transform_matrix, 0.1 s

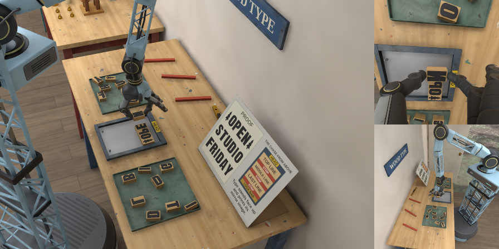R 419 -256 947, 3 -2 -100, 80 -60 3, 48, tips 0 -36 176, 30 116 164, 0 34 178, -30 115 165. Base. Camera -603 -1003 2139, 64 31 -71, 49 -87 5
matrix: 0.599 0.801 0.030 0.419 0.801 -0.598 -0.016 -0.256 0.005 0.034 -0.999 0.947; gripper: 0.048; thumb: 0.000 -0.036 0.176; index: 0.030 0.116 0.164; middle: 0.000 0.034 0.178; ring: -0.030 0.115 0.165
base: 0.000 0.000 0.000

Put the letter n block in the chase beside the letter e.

matrix: 0.599 0.800 0.029 0.424 0.801 -0.599 -0.016 -0.252 0.004 0.032 -0.999 0.936; gripper: 0.033; thumb: 0.000 -0.034 0.175; index: 0.030 0.116 0.165; middle: 0.000 0.031 0.177; ring: -0.030 0.115 0.164
